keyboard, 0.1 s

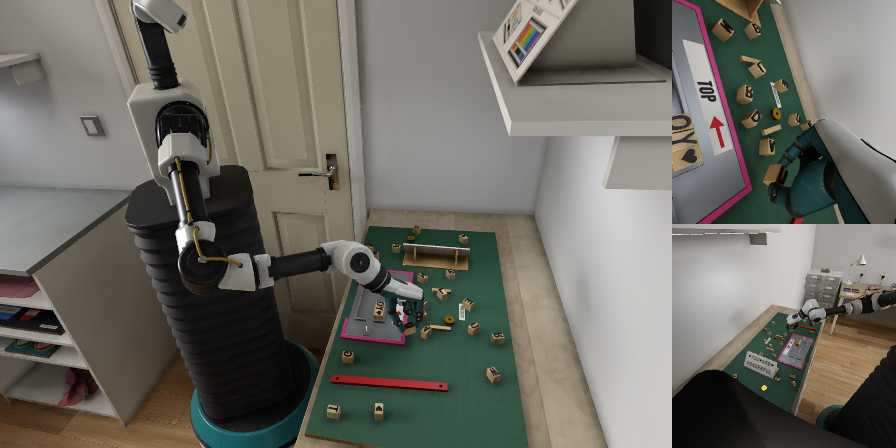R 109 717 699, 11 94 -32, 94 0 33, 10, tips 16 30 124, 15 64 125, 7 45 63, -10 43 56, -22 42 51. Base. Camera 789, -4 52 85, 100 9 0

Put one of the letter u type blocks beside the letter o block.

> a10 w23 e7 x10
